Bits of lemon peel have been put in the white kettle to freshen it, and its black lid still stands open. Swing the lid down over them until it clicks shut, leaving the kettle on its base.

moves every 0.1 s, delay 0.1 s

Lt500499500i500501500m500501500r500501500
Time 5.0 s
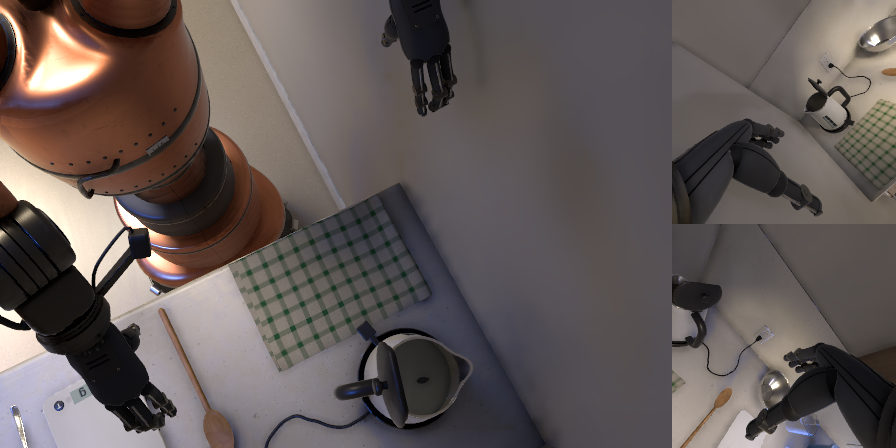C574 R449662254501600500544500410081t513490603i518589604m503590605r489590602e390586329 L520651339500600499456501590080t513510603i518411604m503411605r489410602e459575410

L496503494502501497500t500489501i500512501m500512500r500512500
L491509483506502493500i500514501
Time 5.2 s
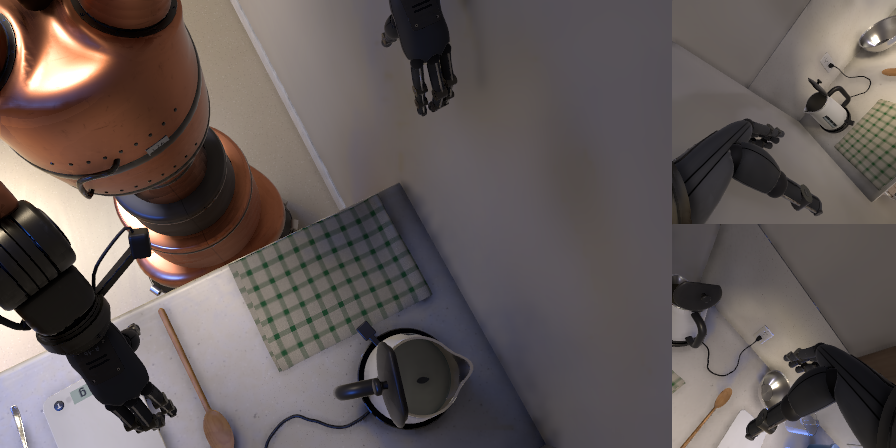C574 R449662254501600500544500410081t513490603i518589604m503590605r489590602e390586329 L520651339501600500456501590080t513510604i518412605m503411605r489411602e459575410

L487513475507502490500t500487501i500513501m500512500r500512500
L486513471506501490500t500495500i500504500m500505500r500505500
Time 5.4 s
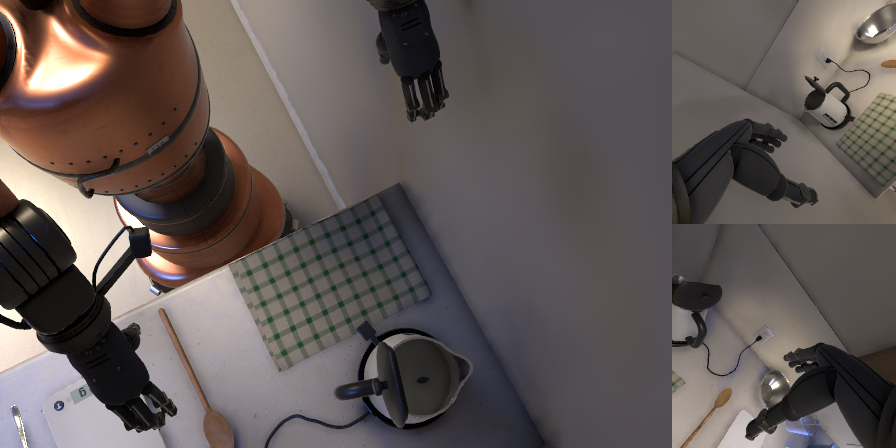C574 R449662254501600500544500410081t513490603i518589604m503590605r489590602e390586329 L518654334507600505458499591066t513501604i518423605m503421605r489420602e460575408

L486513471505501490500t500495500i500503500m500505500r500505500
L486514472504501490500t500495500i500502500m500501500
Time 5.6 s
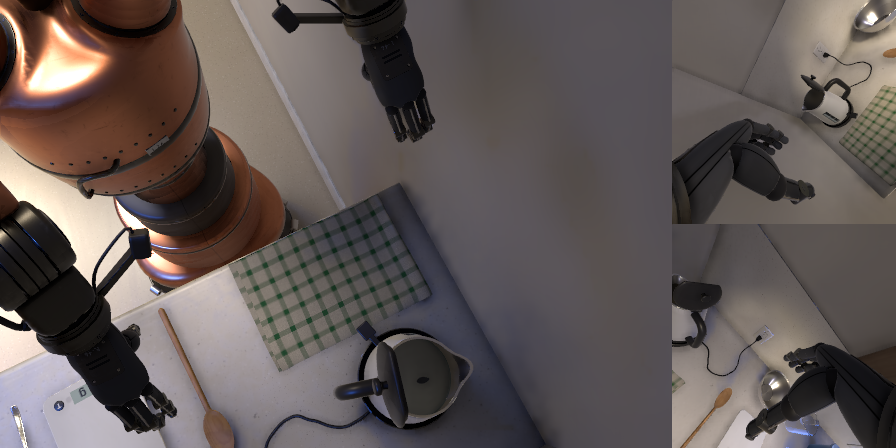C574 R449663254501600500544500410081t513490603i518589604m503590605r489590602e390586329 L515657328515599509458498591059t513497605i518426606m503424605r489424602e462576406

R500499501 L486514472503501489500t500485500i500508500m500504500
L486515471502500488500t500494500i500503500m500502500
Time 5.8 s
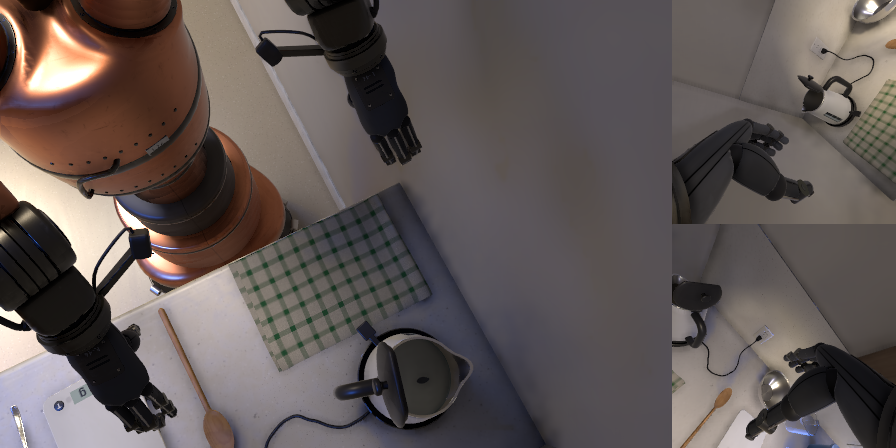C574 R449662254501600500544500410081t513490603i518589604m503590605r489590602e390586329 L512660322522597512459498591055t513494605i518427606m503426605r490426602e464577402

L485516467501500487500t500502500i500499500m500501500
L483519462500500485500
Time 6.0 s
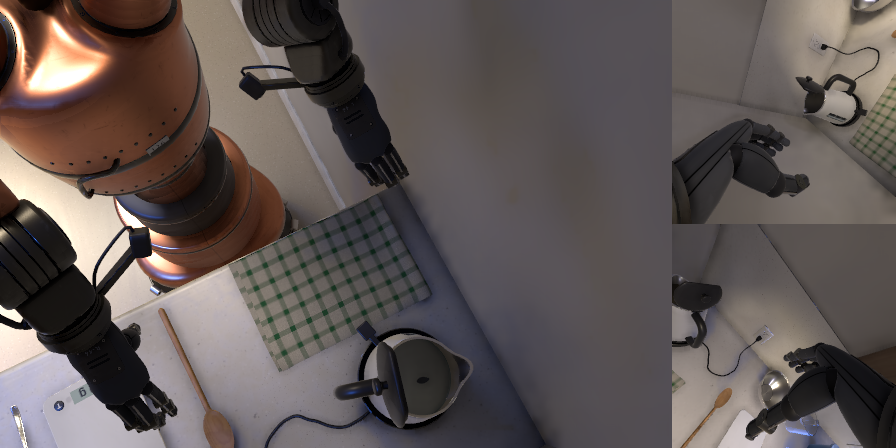C574 R449662255501600500544500410081t513490603i518589604m503590605r489590602e390586329 L509664316531594513459500591045t513487605i518431606m503427605r489426602e467578396

L483521459498501483500
L483521458496502482500e506517449
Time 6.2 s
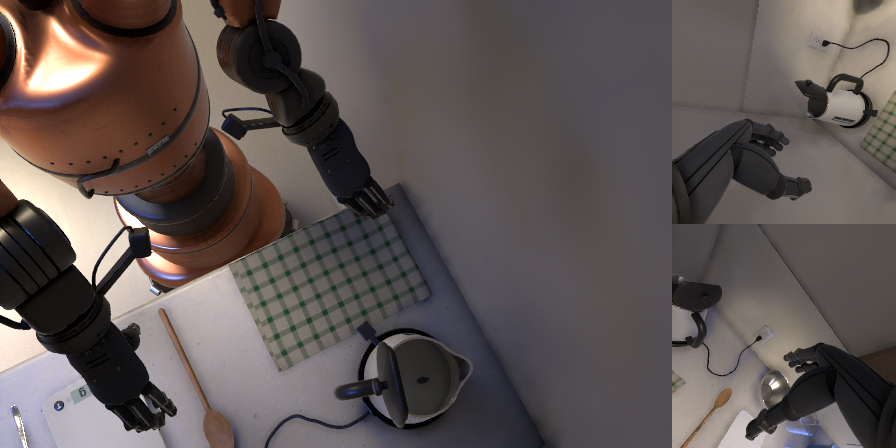C574 R449662254501600500544500410081t513490603i518589604m503590605r489590602e390586329 L506668307541590513460505591052t513492605i518428606m503427605r489426602e469580388

L483522458495502481500
L484523458494503481500
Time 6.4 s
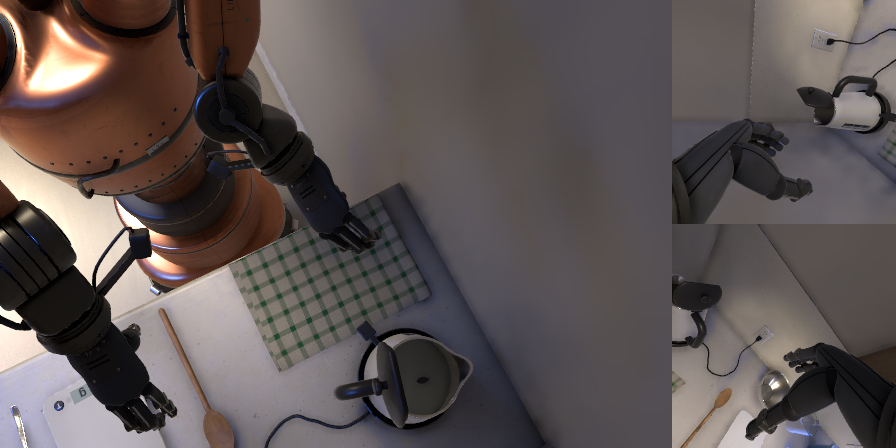C574 R449662254501600500544500410081t513490603i518589604m503590605r489590602e390586329 L502673298553584510462513592053t513494605i518428606m503427605r489426602e471584377

L486525457494503481500
L490525457495503482500
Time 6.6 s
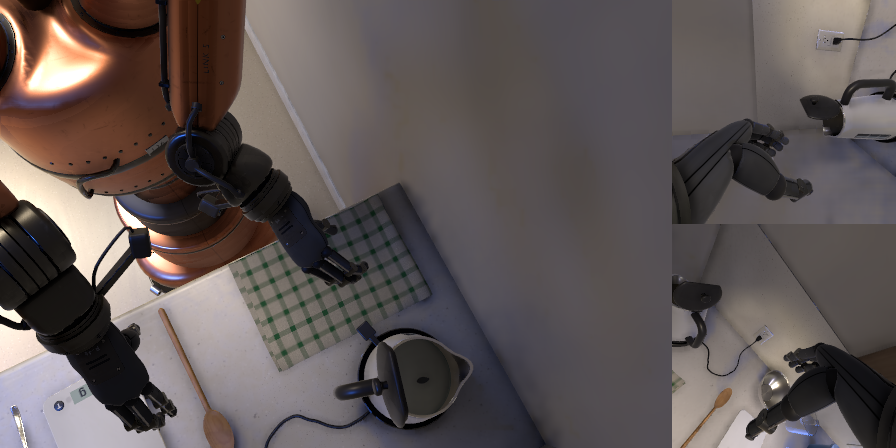C574 R449662254501600500544500410081t513490603i518589604m503590605r489590602e390585329 L499678288565576505467522592054t513494605i518428606m503427605r489426602e471590365

L493526457495503482500
L496527458496503481500
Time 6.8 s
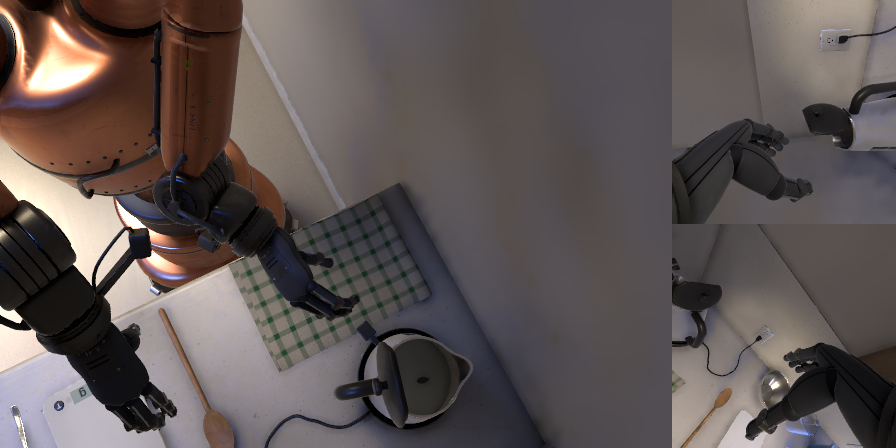C574 R449662254501600500544500410081t513490603i518589604m503590605r489590602e390585329 L498683278575566501472530591054t513494605i518428606m503427605r489426602e470598353

L500526461497503481500
L504525463497503482500
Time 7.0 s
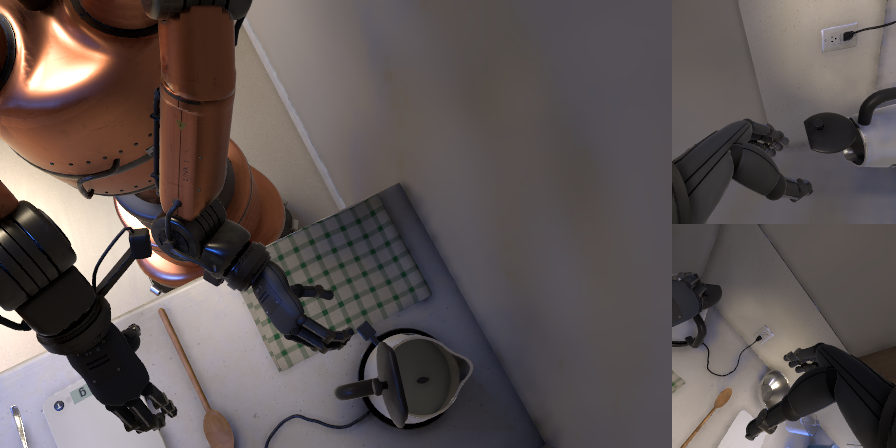C574 R449662254501600500544500410081t513490603i518589604m503590605r489590602e390585329 L497689269583555498478536591054t513494605i518428606m503427605r489426602e468608342

L507522470498503484500
L509518477499502486500
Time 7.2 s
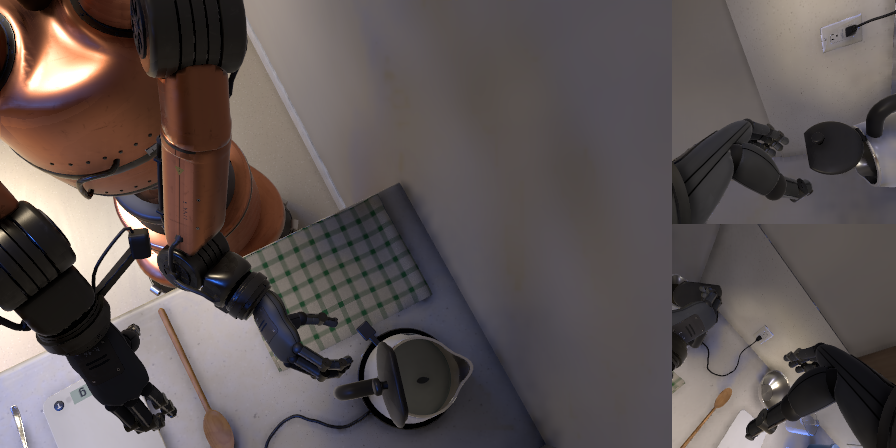C574 R449662254501600500544500410081t513490603i518589604m503590605r489590602e390585329 L498694261590544495485540590054t513494605i518428606m503427605r489426602e465619334

L508511485499501490500
L504505492
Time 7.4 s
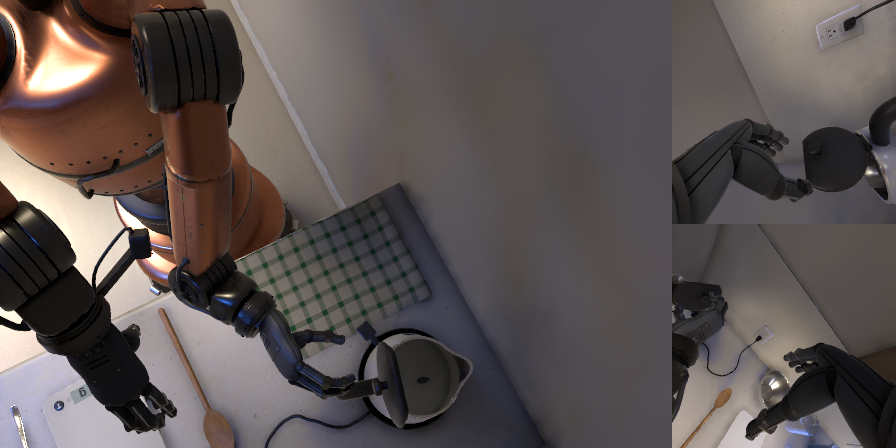C574 R449662254501600500544500410081t513490603i518589604m503590605r489590602e390585329 L500697257593535494490542590054t513494605i518428606m503427605r489426602e462627329

L502502498
hold
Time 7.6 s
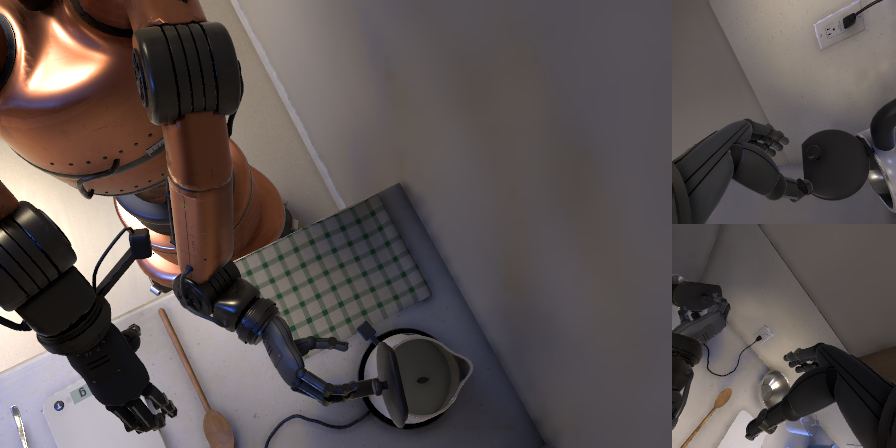C574 R449662254501600500544500410081t513490603i518589604m503590605r489590602e390585329 L501698255594533494491543590054t513494605i518428606m503427605r489426602e462631328

L500500501
hold
Lm500501500r500501500
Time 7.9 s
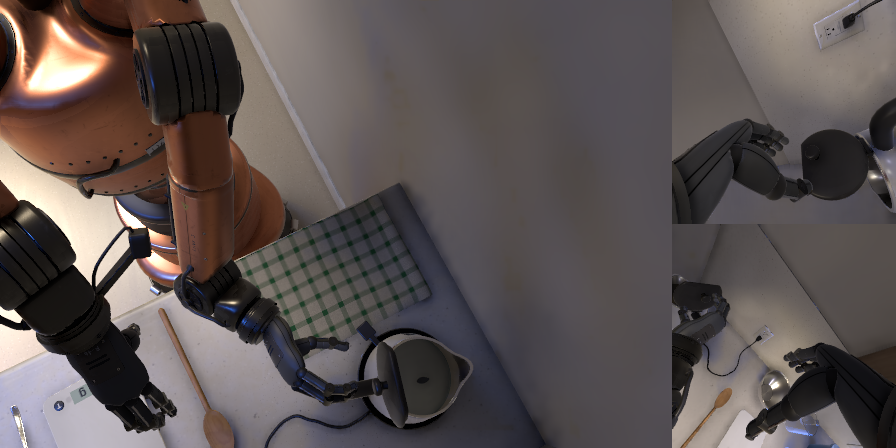C574 R449662254501600500544500410081t513490603i518589604m503590605r489590602e390585329 L501698255594533494491543590054t513494605i518428606m503427605r489426602e462631328

L503501497t500496500i500503500m500505500r500505500
L508505493
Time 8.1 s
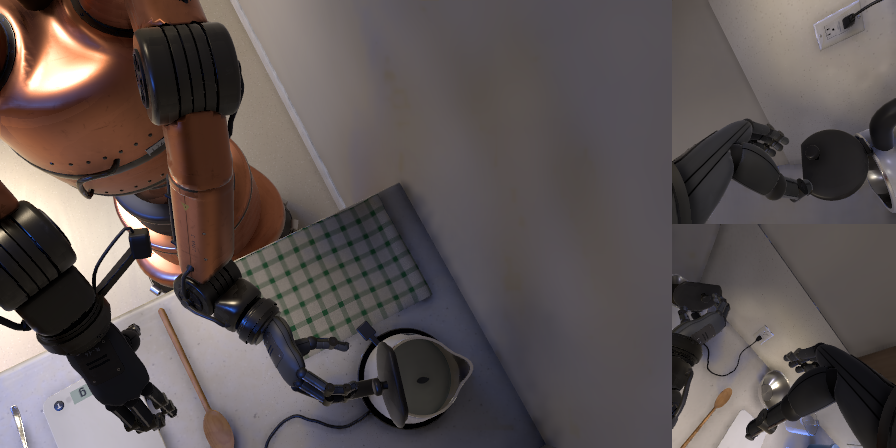C574 R449662254501600500544500410081t513490603i518589604m503590605r489590602e390585329 L501698255594533494491543590053t513494605i518428606m503427605r490427602e462631328

L513508491t500496500i500504500m500505500r500505500
L516509490t500496500i500504500m500505500r500505500
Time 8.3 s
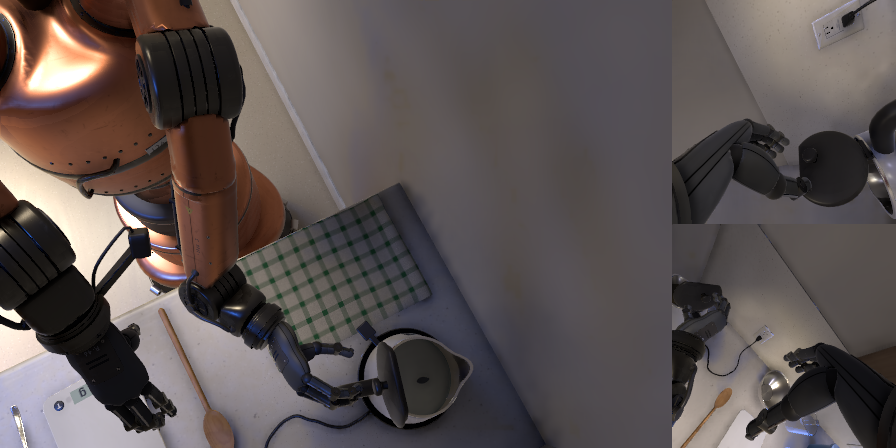C574 R449662254501600500544500410081t513490603i518589604m503590605r489590602e390585329 L503700253594533494491542590048t513491605i518430606m503431605r490431602e462633327

L518508492t500496500i500504500m500505500r500505500
L517507495t500496500i500505500m500505500r500505500
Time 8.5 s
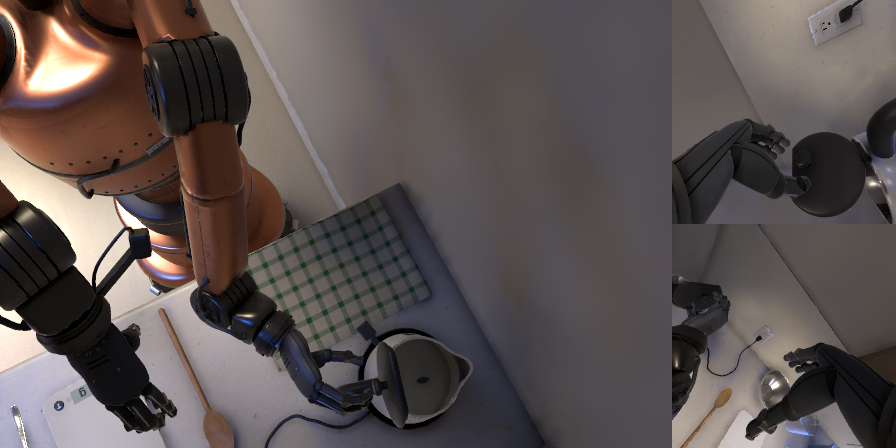C574 R449662254501600500544500410081t513490603i518589604m503590605r489590602e390585329 L507702251594533494491542590043t513489605i518432606m503434605r490433602e463636327

L515505498t500496500i500505500m500505500r500505500
L511504500t500496500i500506500m500505500r500505500
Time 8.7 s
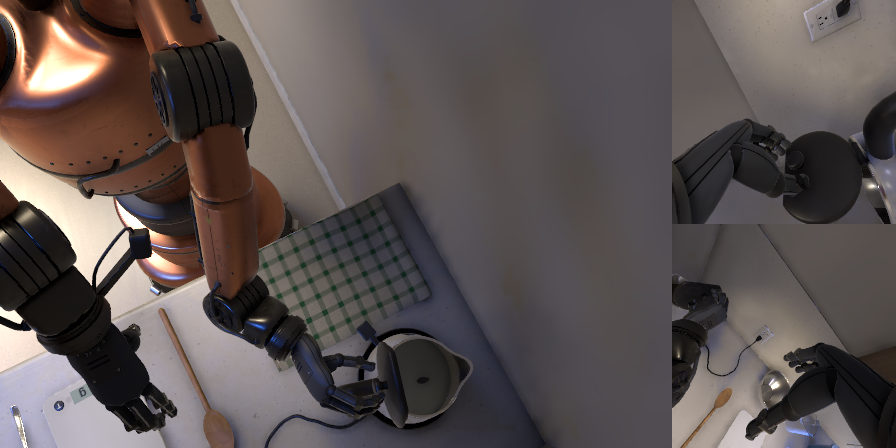C574 R449662254501600500544500410081t513490603i518589604m503590605r489590602e390585329 L511703250594533494491542590038t513487605i518435606m504437605r490436602e464639327

L507501501t500496500i500506500m500505500r500505500
Lt500495500i500507500m500505500r500505500
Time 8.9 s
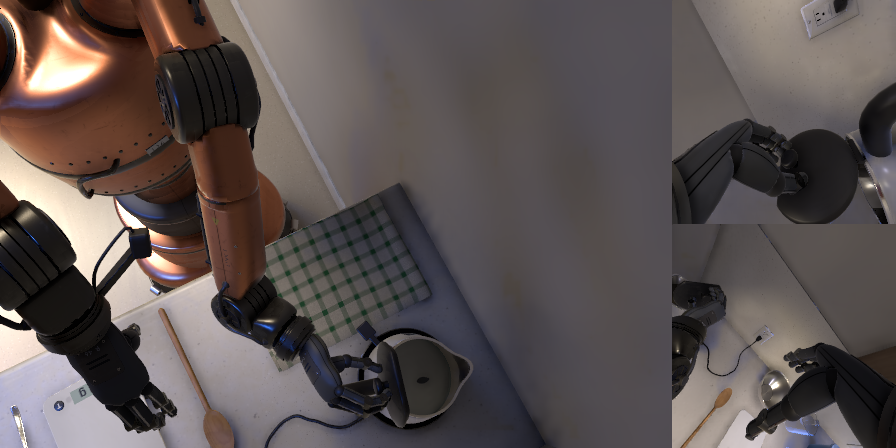C574 R449662254501600500544500410081t513490603i518589604m503590605r489590602e390585329 L513704250594533494491542590033t513485605i518439606m504440605r490439602e465640327

Lt500495500i500507500m500505500r500505500
Lt500495500i500507500m500505500r500505500
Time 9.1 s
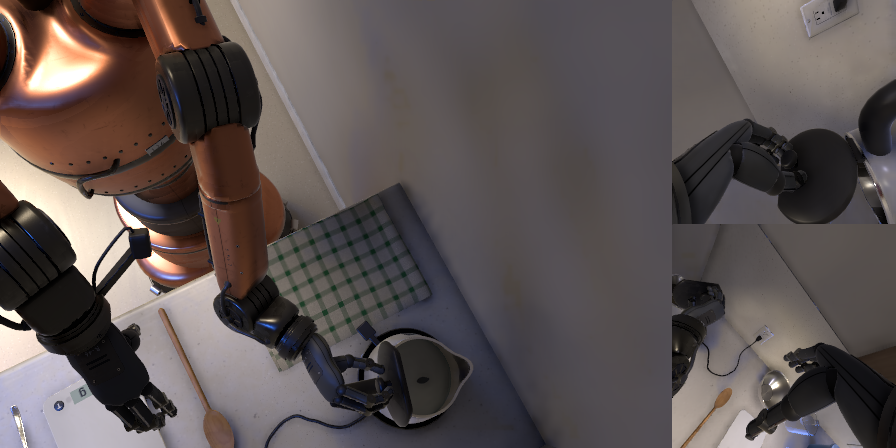C574 R449662254501600500544500410081t513490603i518589604m503590605r489590602e390585329 L514704250594533494491542590027t513482605i518442606m504443605r490442602e465640327

L500500500t500495500i500501500m500505500r500505500
Lt500495500m500501500r500505500
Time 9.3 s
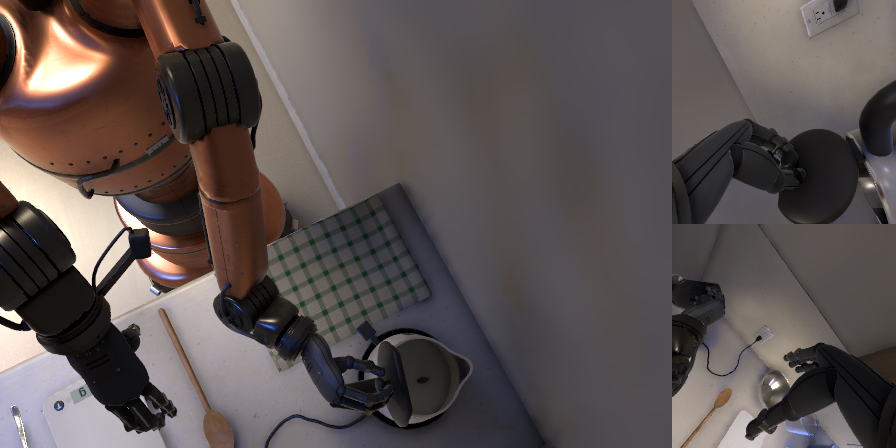C574 R449662254501600500544500410081t513490603i518589604m503590605r489590602e390585329 L514704250594533494491543590022t513479605i518444606m504445606r490445602e465640327

L503500502500499502500t500495500i500500499r500505500
L507498502499498506500t500494499m500499499r500505500
